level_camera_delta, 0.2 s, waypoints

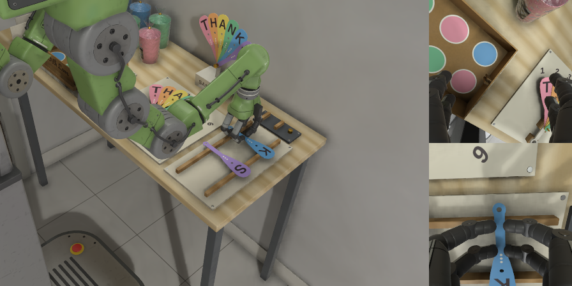R 153 872 970, 0 100 0, 70 0 72, 7, tips 18 -12 130, 18 11 130, -18 11 131, -18 -11 131. L -250 759 1188, 21 96 18, 97 -20 -11, 126, tips 18 74 147, 18 -74 147, -18 -74 147, -18 74 147. Base. Camera 1671, 6 68 73, 100 -9 0

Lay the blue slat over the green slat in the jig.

R490480500500499500493t500503499i500493497m500493496r500509496 L500500500500500500500 B500500500
